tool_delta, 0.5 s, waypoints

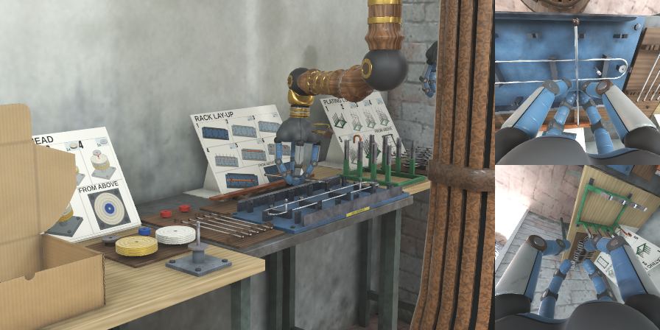R 642 225 2465, -6 95 32, -29 -32 90, 44, tips 0 -32 179, 31 0 178, 0 31 178, -31 0 178. L 138 445 2105, -6 100 -7, 5 -7 -100, 6, tips 0 13 179, 13 0 179, 0 -13 180, -13 0 180. Base. Camera 1353, 0 19 98, 100 0 0

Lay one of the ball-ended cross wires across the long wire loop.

R500500500500500500499t500499499i500500500m500500500r500500500 L518483496500501500499t500500500i499500500m500501500r501500500 B500500500
